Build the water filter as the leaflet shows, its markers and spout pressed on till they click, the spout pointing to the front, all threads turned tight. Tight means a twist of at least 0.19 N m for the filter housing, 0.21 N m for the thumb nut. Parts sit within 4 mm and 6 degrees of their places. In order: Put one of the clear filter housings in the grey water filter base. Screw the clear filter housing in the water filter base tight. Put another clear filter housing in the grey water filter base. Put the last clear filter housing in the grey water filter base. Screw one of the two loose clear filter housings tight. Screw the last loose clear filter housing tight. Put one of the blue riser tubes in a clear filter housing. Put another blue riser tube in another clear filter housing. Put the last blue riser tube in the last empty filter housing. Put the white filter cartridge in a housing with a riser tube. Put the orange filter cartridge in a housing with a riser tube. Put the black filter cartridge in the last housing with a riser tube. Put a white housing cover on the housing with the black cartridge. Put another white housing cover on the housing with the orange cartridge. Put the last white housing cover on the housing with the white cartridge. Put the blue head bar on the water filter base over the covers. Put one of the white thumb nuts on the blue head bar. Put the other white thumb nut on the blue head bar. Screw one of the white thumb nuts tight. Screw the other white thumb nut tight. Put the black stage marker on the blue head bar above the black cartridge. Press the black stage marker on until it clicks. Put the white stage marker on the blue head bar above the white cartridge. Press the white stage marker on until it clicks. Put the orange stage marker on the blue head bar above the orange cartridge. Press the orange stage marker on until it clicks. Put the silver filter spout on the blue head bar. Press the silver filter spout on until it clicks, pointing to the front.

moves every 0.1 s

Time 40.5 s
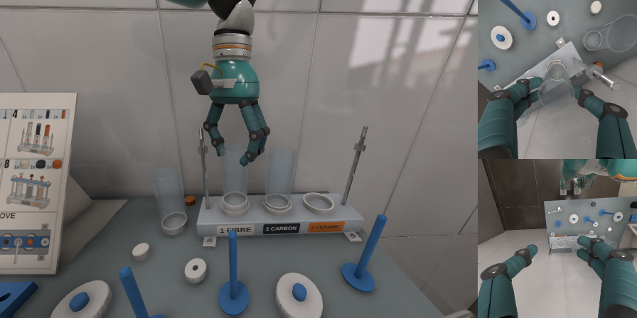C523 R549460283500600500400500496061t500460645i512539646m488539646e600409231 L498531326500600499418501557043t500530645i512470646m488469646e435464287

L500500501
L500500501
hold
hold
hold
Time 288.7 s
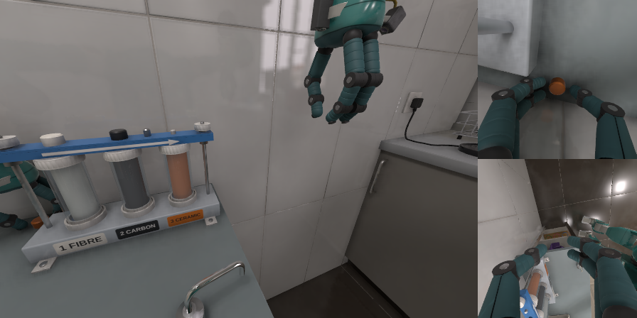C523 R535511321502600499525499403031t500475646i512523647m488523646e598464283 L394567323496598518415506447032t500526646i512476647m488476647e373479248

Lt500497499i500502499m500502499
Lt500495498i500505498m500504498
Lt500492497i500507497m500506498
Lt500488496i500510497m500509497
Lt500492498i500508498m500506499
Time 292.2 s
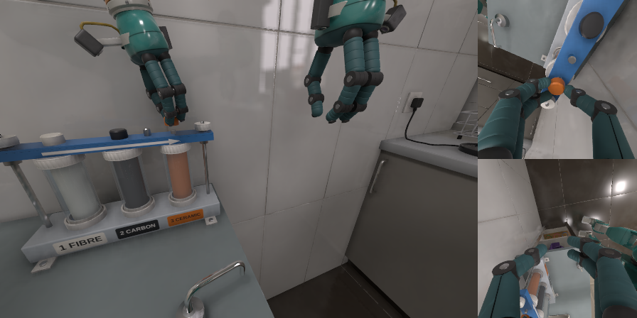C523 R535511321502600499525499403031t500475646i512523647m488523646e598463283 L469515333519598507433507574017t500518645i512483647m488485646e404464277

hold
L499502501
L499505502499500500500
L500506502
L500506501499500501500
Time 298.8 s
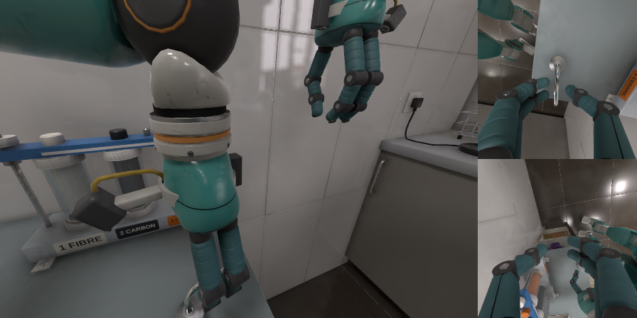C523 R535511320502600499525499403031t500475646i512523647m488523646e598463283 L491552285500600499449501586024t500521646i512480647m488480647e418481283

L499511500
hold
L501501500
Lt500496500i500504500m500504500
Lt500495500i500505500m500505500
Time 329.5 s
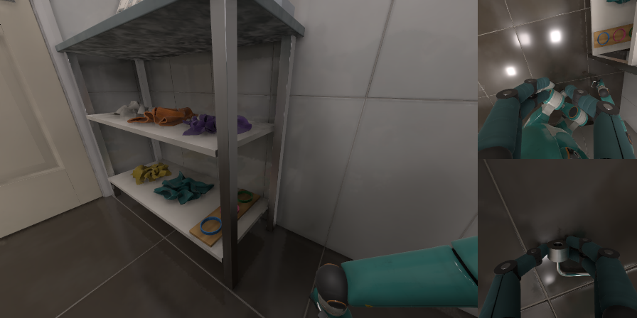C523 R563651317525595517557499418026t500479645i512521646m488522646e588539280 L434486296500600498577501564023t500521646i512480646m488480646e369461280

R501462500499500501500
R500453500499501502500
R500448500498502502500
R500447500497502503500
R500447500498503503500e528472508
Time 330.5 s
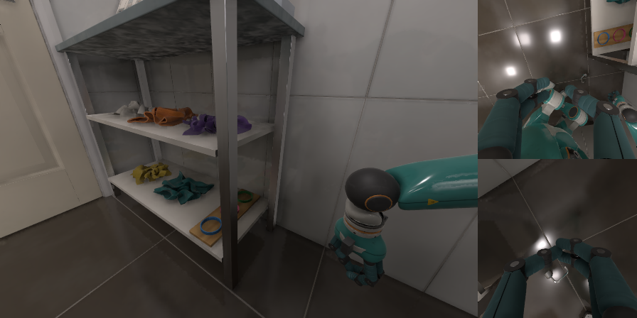C523 R563597317516598508550499414000t500498638i512506642m488506642e618512285 L434486296500600498577501564023t500521646i512480646m488480646e369461280

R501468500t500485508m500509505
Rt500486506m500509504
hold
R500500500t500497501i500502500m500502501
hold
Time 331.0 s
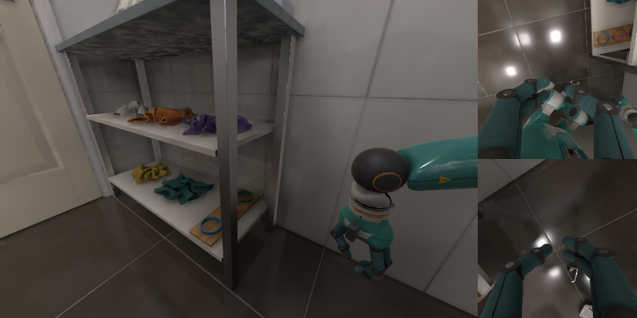C523 R564591317515599507550498413015t500483645i512516647m488516646e620507285 L434486296500600498577501564023t500521646i512480646m488480646e369461280

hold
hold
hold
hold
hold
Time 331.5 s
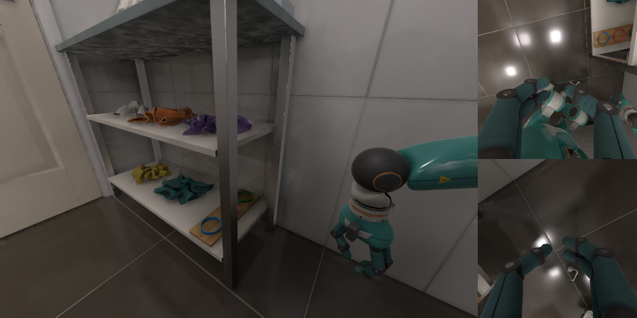C523 R564591317515599507550498413016t500483645i512516647m488516646e620507285 L434486296500600498577501564023t500521646i512480646m488480646e369461280

hold
B499501500
B493505500
B483511500
B472518500
B463524500
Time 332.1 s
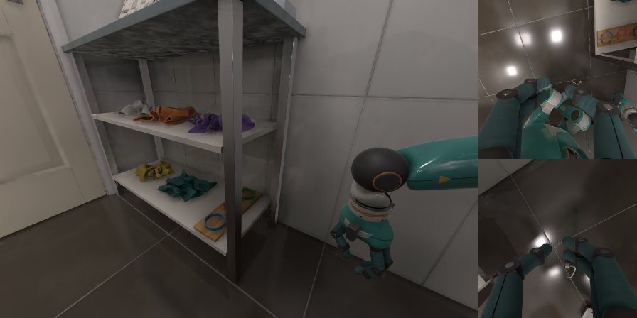C523 R564591317515599506550498413016t500483645i512516647m488516646e620507285 L434486296500600498577501564023t500521646i512480646m488480646e369461280

B456529500
B451532500
B449534500
B449534500
B452532501
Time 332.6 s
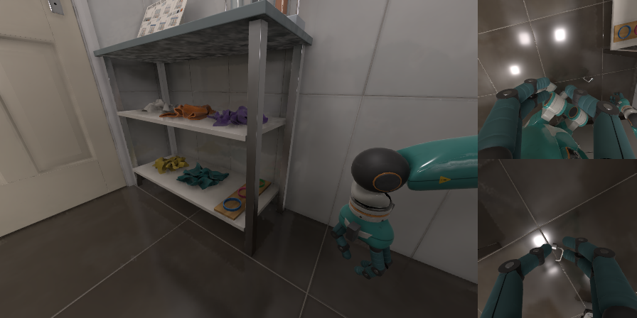C523 R564591317515599507550498413016t500483645i512516647m488516646e620507285 L434486296500600498577501564023t500521646i512480646m488480646e369461280

B458528501
B465523500
B473517500
B484510500
B494504500
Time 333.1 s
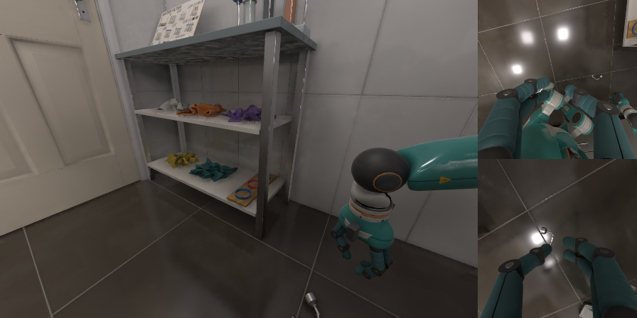C523 R564591317515599507550499413016t500483645i512516647m488516646e621508286 L434486296501600499577500564023t500521646i512480646m488480646e369461281

hold
hold
hold
hold
R500501500500499500500t500499500i500501500m500501500
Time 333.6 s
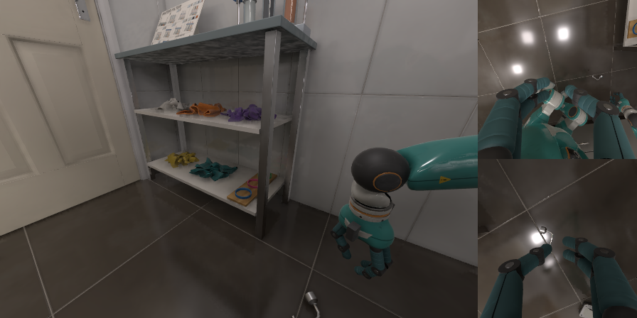C523 R564591317515599507550498413016t500483645i512516647m488516646e620507285 L434486296500600498577501564023t500521646i512480646m488480646e369461280

R499507501500496500500t500491500i500509500m500509500
R498514503501492499500t500483500i500517500m500517500
R497521504501487498500
R496526506501484498500
R496529506501483499500
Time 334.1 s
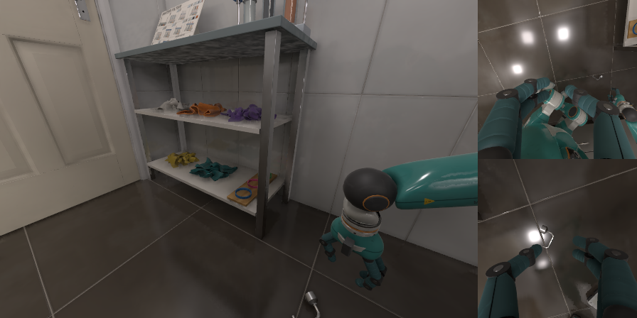C523 R562601319515598511567498426048t500467646i512532647m488532646e617512286 L434486296500600498577501564023t500521646i512480646m488480646e369461280

R496529506502482499500
R497529506502482499500
R496530506502482499500
R496530506502482499500
R496529506502482499500
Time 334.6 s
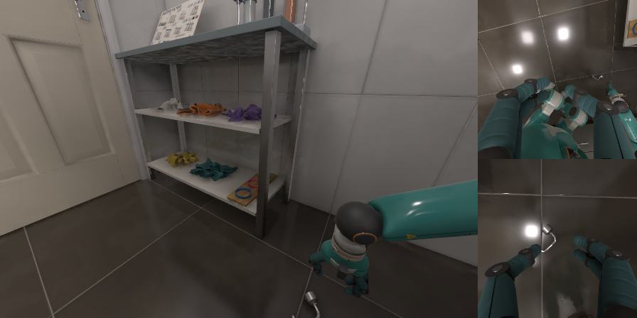C523 R560617322512598519588498452050t500466646i512533647m488533646e612518286 L434486296500600498577501564023t500521646i512480646m488480646e369461280

R496529506502482499500e488509504
R496529506502482499500
R497529506503482500500
R497529506503482500500
R497529506502482500500
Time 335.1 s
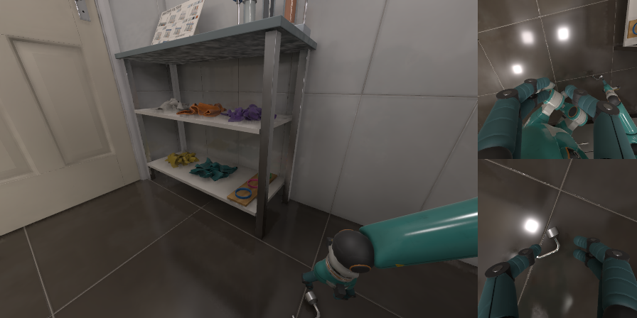C523 R558634326505596526599499485050t500466646i512533647m488533646e605524287 L434486296500600498577501564023t500521646i512480646m488480646e369461280

R496528506502483500500
R497524505502486500500
R498518503501489500500
R499509502501494500500
hold
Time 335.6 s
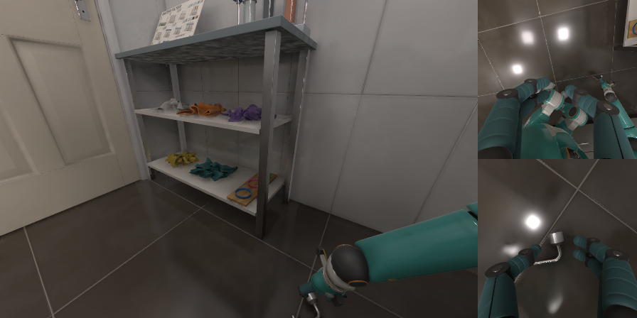C523 R556643328500596529600499505050t500466646i512533647m488533646e599529288 L434486296500600498577501564023t500521646i512480646m488480646e369461280

hold
hold
R499504503494497500500
R499509506488493499500
R499512509486492498500
R499514508486492498500
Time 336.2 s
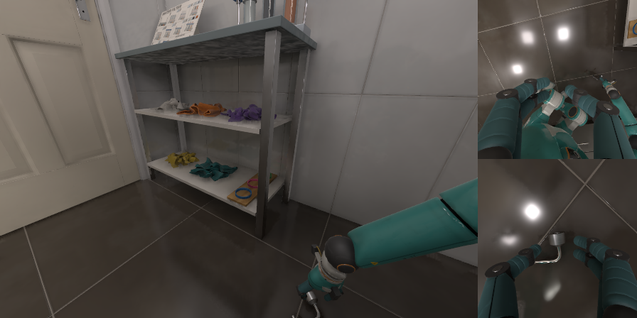C523 R556647329499599515599499513050t500466646i512533647m488533646e592527295 L434486296500600498577501564023t500521646i512480646m488480646e369461280

R498515508488493498500
R499515507491494499500
R499515504493496499500
R500514501496498499500
R500509500
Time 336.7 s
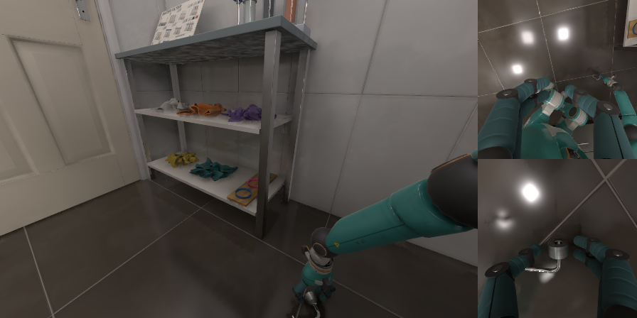C523 R555655332501600499597500522050t500466646i512533647m488533646e575533297 L434486296500600498577501564023t500521646i512480646m488480646e369461280

hold
hold
Rt500504500i500496500m500496500
R500501500t500512500i500488500m500488500
Rt500512500i500488500
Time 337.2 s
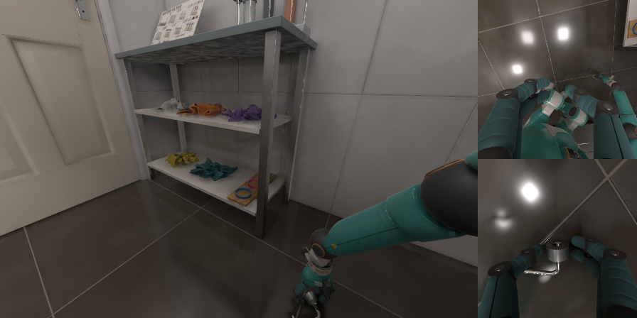C523 R555656332501600499597499522038t500472646i512527647m488527647e573534296 L434486296500600498577501564023t500521646i512480646m488480646e369461280

Rt500512500i500488500m500488500
Rt500503499i500498499m500498499
Rt500515494i500490496m500489496
Rt500526487i500481492m500480492
Rt500532483i500475490m500475490
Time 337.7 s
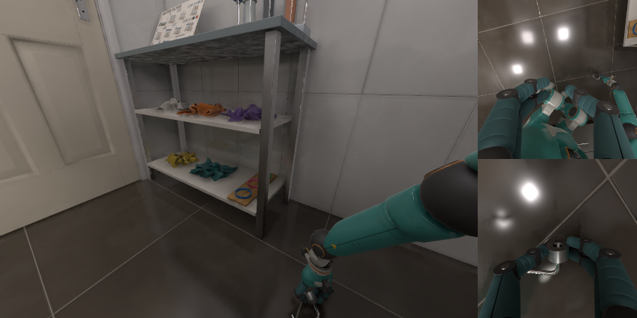C523 R555656332501600499597499522026t500479644i512522646m488522646e573534296 L434486296500600498577501564023t500521646i512480646m488480646e369461280

Rt500530485
Rm500474490
Ri500483494m500471488
hold
hold
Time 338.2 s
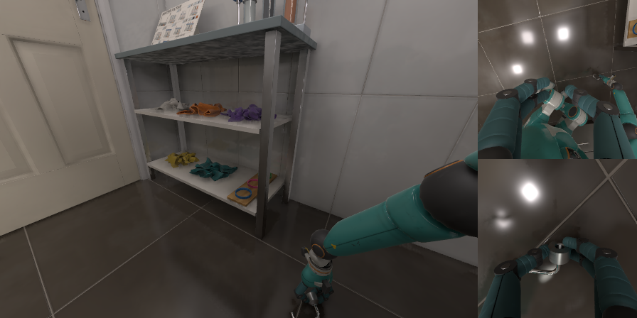C523 R556656332501600499597499522021t500481643i512516645m488523646e573534296 L434486296500600498577501564023t500521646i512480646m488480646e369461280

R500489500500501500500
R499477500500502500500
R500464499500505500500
R499457497499508500500e538465518
R500453498499509500500
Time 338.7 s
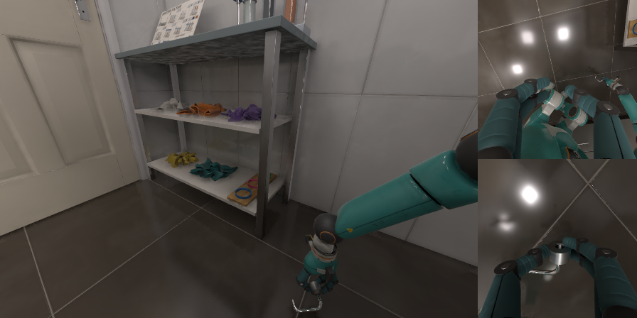C523 R556639331502600500599498514021t500482643i512516645m488523646e588522303 L434486296500600498577501564023t500521646i512480646m488480646e369461280

R500453498499510501500
R500454498500511501500
R499453498500512500500
R499454498499512500500t500527487i500483493m500470487
R499454499499512501500
